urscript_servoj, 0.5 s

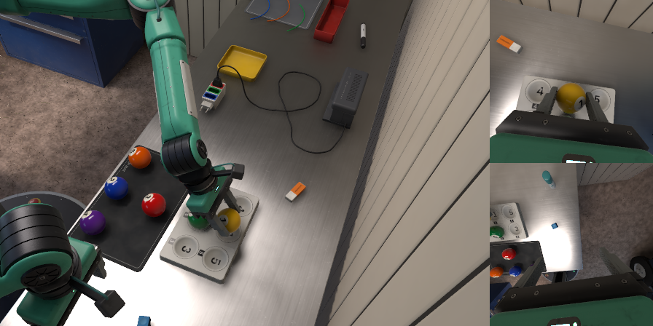R joints 103 48 -91 92 -81 98 -136, 628 -296 266, 0 0 -100, 0 -100 0, 110. L joints 91 16 -108 77 -114 58 -112, 763 31 71, 50 -5 -86, -8 -100 1, 56. Torso joints 650. Camera 890 -445 927, -13 60 -79, 95 30 6
servoj([1.7914, 0.8405, -1.5867, 1.5991, -1.4205, 1.7129, -2.3720]) # right
rq_move(0) # right
servoj([1.5911, 0.2722, -1.8903, 1.3418, -1.9908, 1.0080, -1.9487]) # left
rq_move(126) # left
set_torso([0.650])

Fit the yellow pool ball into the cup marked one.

servoj([1.7914, 0.8406, -1.5866, 1.6000, -1.4205, 1.7129, -2.3715]) # right
servoj([1.5502, 0.2574, -1.9055, 1.3059, -2.0207, 0.9741, -1.9412]) # left
rq_move(149) # left
